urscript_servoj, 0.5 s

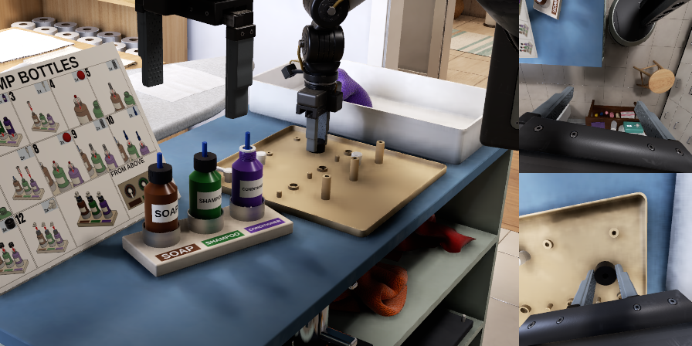R joints 83 53 -123 80 -51 2 -50, 493 -492 22, 0 0 -100, -19 -98 0, 35. L joints 147 52 -126 130 -78 32 -134, 389 359 405, 0 0 -100, -91 42 0, 110. Torso joints 876. Base. Camera 80 1046 650, 30 -86 -40, -94 -34 3
servoj([1.4451, 0.9182, -2.1510, 1.3883, -0.8878, 0.0388, -0.8675]) # right
rq_move(173) # right
servoj([2.5603, 0.9029, -2.2054, 2.2656, -1.3622, 0.5516, -2.3471]) # left
rq_move(0) # left
set_torso([0.876])
set_base([0.000, 0.000, 0.0000])

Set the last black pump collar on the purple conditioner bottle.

servoj([1.5465, 0.9307, -2.1500, 1.5212, -0.9723, 0.0126, -0.9285]) # right
rq_move(255) # right
servoj([2.5610, 0.9054, -2.2065, 2.2657, -1.3633, 0.5509, -2.3494]) # left
set_base([0.000, 0.000, 0.0004])
